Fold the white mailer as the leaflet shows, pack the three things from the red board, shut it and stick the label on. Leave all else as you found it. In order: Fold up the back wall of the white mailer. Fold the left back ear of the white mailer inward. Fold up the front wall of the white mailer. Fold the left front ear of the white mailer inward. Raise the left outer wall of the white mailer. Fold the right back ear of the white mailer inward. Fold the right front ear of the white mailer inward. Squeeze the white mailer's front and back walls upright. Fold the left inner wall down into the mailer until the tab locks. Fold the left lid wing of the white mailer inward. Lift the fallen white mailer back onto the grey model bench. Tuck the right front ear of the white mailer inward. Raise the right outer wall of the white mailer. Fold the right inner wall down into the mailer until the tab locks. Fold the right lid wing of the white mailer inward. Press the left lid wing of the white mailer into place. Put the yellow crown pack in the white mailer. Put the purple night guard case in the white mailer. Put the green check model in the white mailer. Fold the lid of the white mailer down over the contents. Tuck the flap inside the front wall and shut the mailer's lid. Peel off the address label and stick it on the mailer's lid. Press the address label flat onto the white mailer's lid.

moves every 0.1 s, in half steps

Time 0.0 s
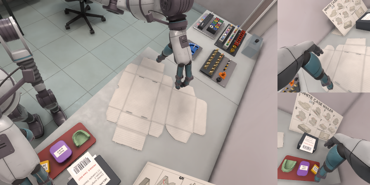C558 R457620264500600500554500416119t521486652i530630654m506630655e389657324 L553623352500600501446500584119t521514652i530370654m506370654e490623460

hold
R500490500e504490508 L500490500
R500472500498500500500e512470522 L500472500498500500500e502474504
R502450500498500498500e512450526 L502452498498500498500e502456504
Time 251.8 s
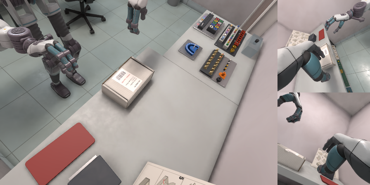C558 R457631348574542448534409475070t521513653i530603654m506603654e296642410 L518607400517599503541490591071t521487653i530397655m506397655e535580528

hold
hold
hold
hold
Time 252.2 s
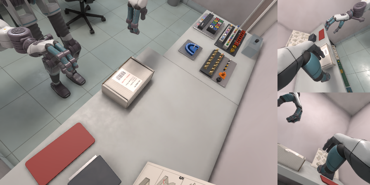C558 R457631348574542448534409475070t521513653i530603654m506603654e296642410 L518607400517599503541490591071t521487653i530397655m506397655e535580528

done
